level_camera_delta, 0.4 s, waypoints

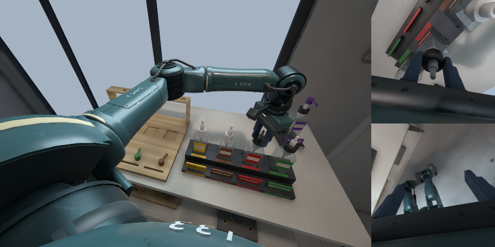R 468 186 -69, 0 100 0, 51 0 -86, 110. L 255 361 342, 0 100 0, -21 0 98, 37. Base. Head 39 40. Camera 1337, 0 65 76, 100 0 0

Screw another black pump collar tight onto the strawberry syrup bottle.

R500500500 L500501501500502500511
